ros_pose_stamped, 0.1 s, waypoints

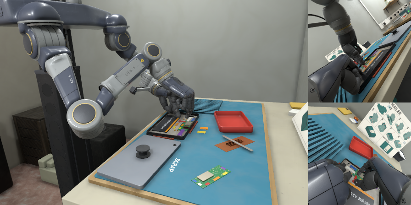R 476 -29 882, -3 0 -100, 100 3 -3, 5, tips 15 33 125, 16 61 126, 6 44 74, -10 40 66, -21 40 59. L 438 10 864, 51 -31 -80, -66 46 -60, 0, tips 21 -44 80, 17 -50 125, 6 -44 75, -10 -40 66, -22 -39 60. Base. Camera 683 -716 1140, -40 87 -28, 91 40 -5
right_pose: {position: {x: 0.4758, y: -0.0287, z: 0.8818}, orientation: {x: -0.695, y: -0.719, z: 0.011, w: 0.011}}
right_gripper: {position: 0.0046}
right_thumb: {thumb_x: 0.0149, thumb_y: 0.0327, thumb_z: 0.1246}
right_index: {index_x: 0.0156, index_y: 0.0611, index_z: 0.1257}
right_middle: {middle_x: 0.0064, middle_y: 0.0435, middle_z: 0.0741}
right_ring: {ring_x: -0.0098, ring_y: 0.0400, ring_z: 0.0659}
right_little: {little_x: -0.0211, little_y: 0.0395, little_z: 0.0592}
left_pose: {position: {x: 0.4385, y: 0.0098, z: 0.8638}, orientation: {x: -0.446, y: 0.837, z: -0.271, w: 0.162}}
left_gripper: {position: 0.0000}
left_thumb: {thumb_x: 0.0213, thumb_y: -0.0443, thumb_z: 0.0803}
left_index: {index_x: 0.0168, index_y: -0.0503, index_z: 0.1252}
left_middle: {middle_x: 0.0058, middle_y: -0.0439, middle_z: 0.0745}
left_ring: {ring_x: -0.0097, ring_y: -0.0404, ring_z: 0.0659}
left_little: {little_x: -0.0218, little_y: -0.0393, little_z: 0.0599}
base: {forward: 0.0000, left: 0.0000, turn_left: 0.000}

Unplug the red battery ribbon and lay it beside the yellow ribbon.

right_pose: {position: {x: 0.4771, y: -0.0295, z: 0.8669}, orientation: {x: -0.691, y: -0.722, z: 0.011, w: 0.013}}
right_gripper: {position: 0.0050}
right_thumb: {thumb_x: 0.0150, thumb_y: 0.0329, thumb_z: 0.1249}
right_index: {index_x: 0.0152, index_y: 0.0609, index_z: 0.1259}
right_middle: {middle_x: 0.0063, middle_y: 0.0436, middle_z: 0.0739}
right_ring: {ring_x: -0.0099, ring_y: 0.0400, ring_z: 0.0658}
right_little: {little_x: -0.0215, little_y: 0.0396, little_z: 0.0588}
left_pose: {position: {x: 0.4437, y: 0.0092, z: 0.8490}, orientation: {x: -0.450, y: 0.839, z: -0.261, w: 0.159}}
left_thumb: {thumb_x: 0.0214, thumb_y: -0.0439, thumb_z: 0.0803}
left_index: {index_x: 0.0159, index_y: -0.0555, index_z: 0.1260}
left_middle: {middle_x: 0.0057, middle_y: -0.0430, middle_z: 0.0752}
left_ring: {ring_x: -0.0097, ring_y: -0.0406, ring_z: 0.0666}
base: {forward: 0.0003, left: -0.0003, turn_left: 0.000}
